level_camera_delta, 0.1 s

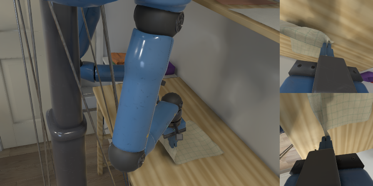R 192 754 844, 17 98 12, 91 -20 36, 3. L 111 753 1042, 21 98 4, -50 7 87, 3. Base. Camera 1665, 4 52 85, 100 -7 0

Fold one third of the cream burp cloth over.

R487501494498500504503 L486501495498500503503 B500500500
